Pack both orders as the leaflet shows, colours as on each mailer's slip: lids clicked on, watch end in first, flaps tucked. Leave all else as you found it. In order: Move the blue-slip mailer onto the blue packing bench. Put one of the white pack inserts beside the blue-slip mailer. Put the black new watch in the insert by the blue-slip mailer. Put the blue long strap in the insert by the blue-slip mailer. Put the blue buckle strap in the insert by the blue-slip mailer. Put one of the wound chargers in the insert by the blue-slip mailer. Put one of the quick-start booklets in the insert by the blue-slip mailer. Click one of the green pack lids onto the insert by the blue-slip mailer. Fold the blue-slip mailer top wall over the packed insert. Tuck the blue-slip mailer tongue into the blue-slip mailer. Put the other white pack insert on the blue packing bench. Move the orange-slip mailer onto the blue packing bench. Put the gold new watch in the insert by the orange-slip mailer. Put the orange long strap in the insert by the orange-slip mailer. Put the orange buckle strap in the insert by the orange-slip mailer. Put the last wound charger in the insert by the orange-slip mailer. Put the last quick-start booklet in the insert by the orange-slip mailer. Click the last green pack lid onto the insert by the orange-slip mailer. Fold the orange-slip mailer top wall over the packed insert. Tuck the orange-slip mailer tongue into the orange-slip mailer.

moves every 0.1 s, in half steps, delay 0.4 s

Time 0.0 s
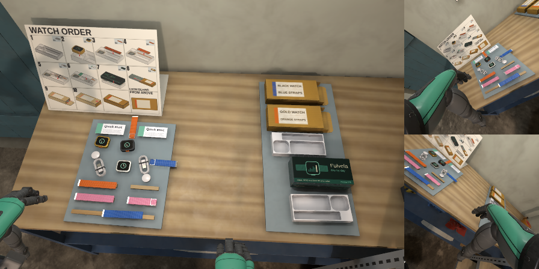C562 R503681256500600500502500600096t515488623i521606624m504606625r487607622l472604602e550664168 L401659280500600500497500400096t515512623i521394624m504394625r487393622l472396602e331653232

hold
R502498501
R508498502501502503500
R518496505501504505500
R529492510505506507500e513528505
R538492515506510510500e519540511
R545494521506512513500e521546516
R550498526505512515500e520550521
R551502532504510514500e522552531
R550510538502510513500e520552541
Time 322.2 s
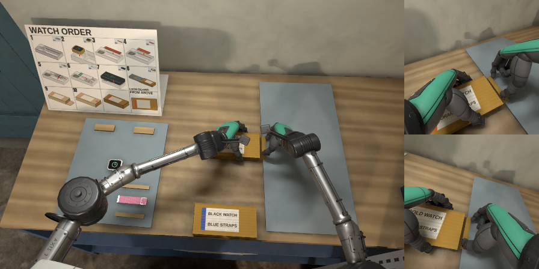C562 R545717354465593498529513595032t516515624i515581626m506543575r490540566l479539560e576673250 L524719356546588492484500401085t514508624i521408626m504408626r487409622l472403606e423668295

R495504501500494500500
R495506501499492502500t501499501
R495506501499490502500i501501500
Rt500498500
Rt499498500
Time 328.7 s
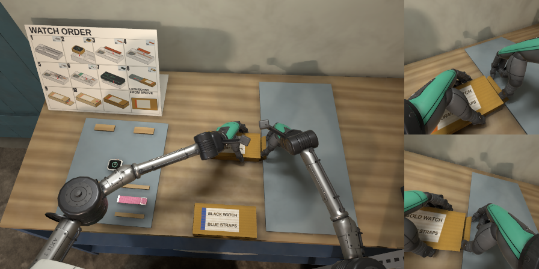C562 R545718354463593494533519592035t516512624i515581625m506544574r490540566l478539559e575674252 L525719356547588492483500401085t515508624i521407626m504408626r488409622l472404607e423669295

R497502501503496499500
R495500501504492500500
R495500501503490499500t498501500
R495502501502488501500
R495502501501488503500i501498500
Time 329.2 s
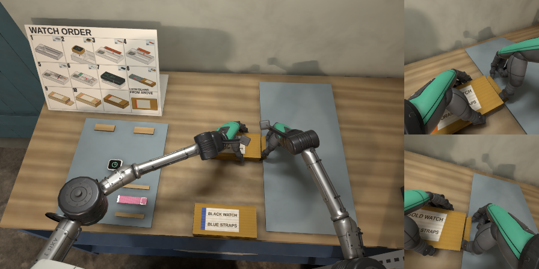C562 R544717354463593494531519593036t516512624i515581625m506544574r490540566l478539559e575674252 L525719356547588492483500401085t516508624i521407626m504408626r488409622l472404607e423669295

R495502501499490502500t497502501
R495502501500492500500
R496502500i502498500
hold
Ri503497501
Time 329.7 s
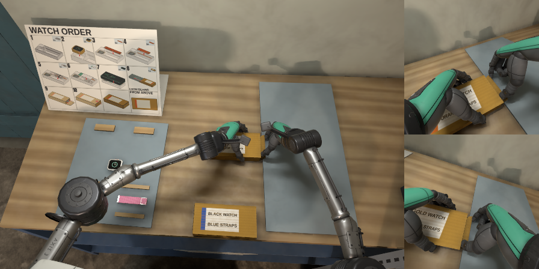C562 R544717354463593492523517596036t516512624i514581625m506544574r490540566l478539559e574674252 L525719356547588492484500401085t516508624i521407626m504408626r488409622l472404607e423669295

Rt496501499
R496504500499494502500
R495504501497490501500t495502499i503496500
R493504500497490501500
R493504500497490501500i503496500 Lt498461501i500519501l499503501
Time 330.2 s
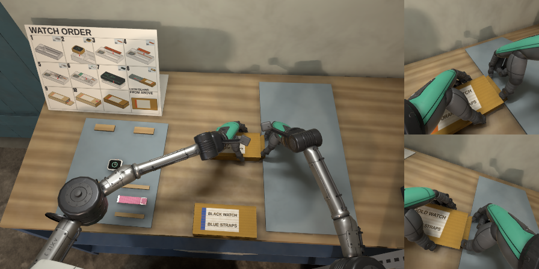C562 R544717354463593492521517596035t516513625i514582625m506544574r490540566l478539559e574674253 L524719356547588492484500401085t517508624i521407626m504408626r488409622l472404607e423669295

R493504500497490501500t495502499
R493504500497490501500i503495500 Ll499501500
R493504500 Lt497461501l500502501
R493504500499496502500
Rt500501500i502496500
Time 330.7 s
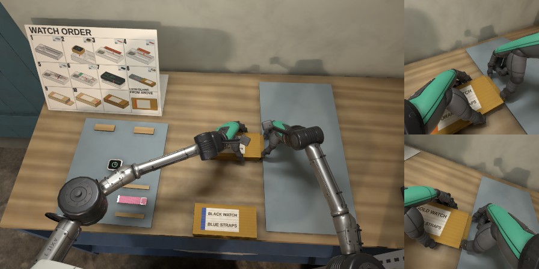C562 R544717355463592487516519597035t516513625i515581625m506544574r490540566l478539559e573674254 L524719356547588492484500401085t516508624i521407626m504408626r487409622l472406607e423669295

Ll500502501
Rt501500500
R496500500493498500500
R497498501486498504500t502500500
R497496501484498504500
R499496502482500503500t502499500
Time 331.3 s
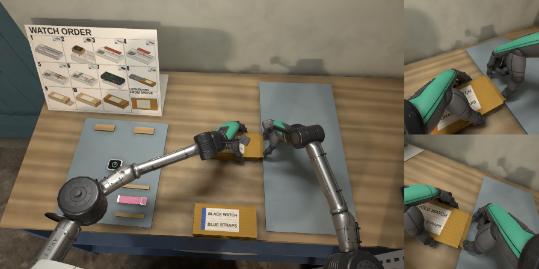C562 R543717355463592485513521597033t512514624i515580625m506544574r490540566l478539559e572674255 L524719356546588492484500401085t515508624i521407626m504408626r487409622l472405607e423668295

R502498501487502502500i501497500
R503498499496502500500
R501498498500502500500
Ri500498500
hold
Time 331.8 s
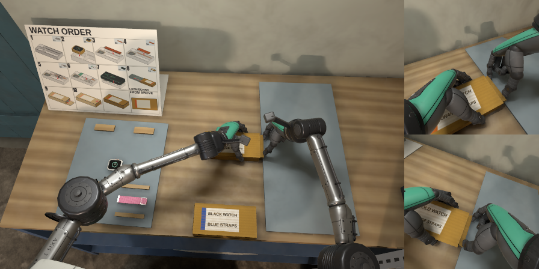C562 R544716355461589475512532594033t514514624i516580625m506544574r490540566l478539559e569674260 L524719356547588492484500401085t515508624i521407626m504408626r487409622l472404607e423669295

hold
R493498500503494499500
R488494500504488500500i500499500
R486494501506484501500
R487496502506480501500
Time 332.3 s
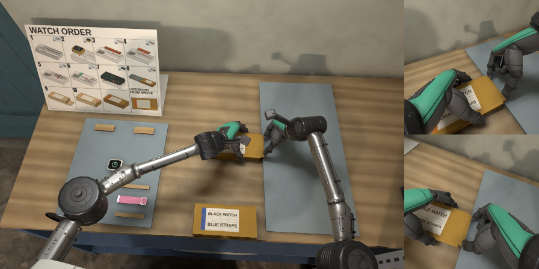C562 R544716354460588474514534593034t515513624i516579625m506544574r490540566l478539559e569674261 L525719356547588492483500401085t515508624i521407626m504408626r488409622l472404607e423669295

R487496502502482501500
R488498500499486502500t500500501
R490498501499490502500
R491498499499492502500
Ri503497501
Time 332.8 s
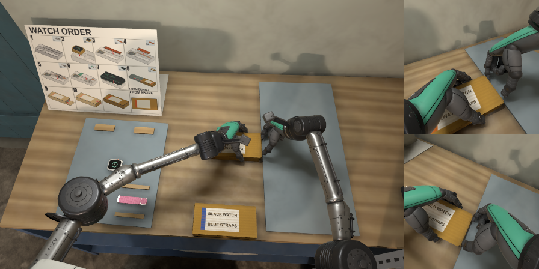C562 R542715354463589473504530595034t515513624i514580625m506544574r490540566l478539559e569674261 L525719356547588492484500401085t515508624i521407626m504408626r488409622l472404607e423669295

R496498500i504497501
R509498501502502501500
R526494499502506501500i504496500
R544486495513510501500
R552482493523512500500i499500500e538488446
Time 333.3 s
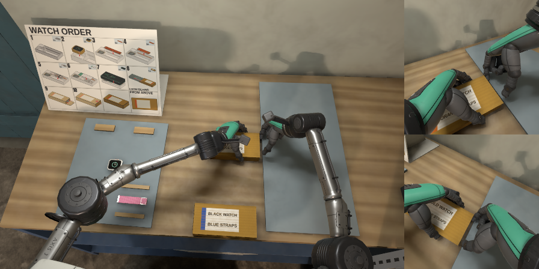C562 R542715354465589470497531595035t515513625i513581626m506544574r490540566l478539559e567674263 L524719356546588492484500401085t515508624i521407626m504408626r487409622l472404607e423668295

R536486493517508498500i498502500e527490460
hold
hold
R499500502500500500500
R503494499501500498500i500501500 Lt498471502i500514501m500508500r500504500l500502501
